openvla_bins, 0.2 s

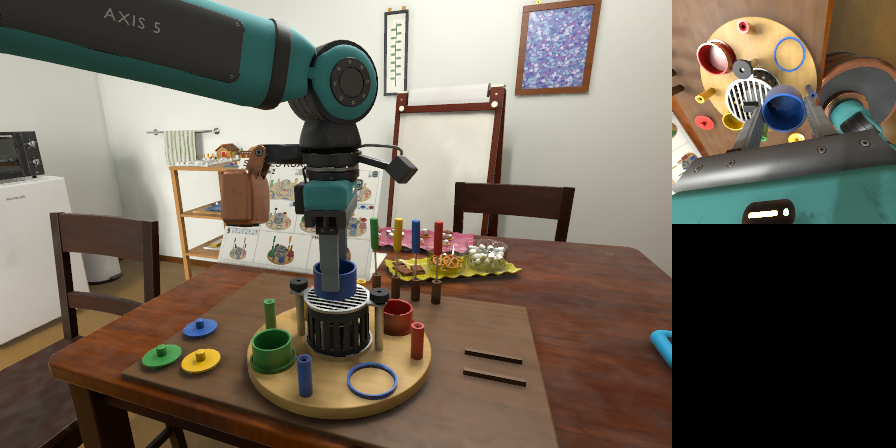R -1 60 478, 2 96 27, -17 27 -95, 55. Camera 359, -3 -96 -27

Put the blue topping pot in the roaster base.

145 161 126 128 137 132 113
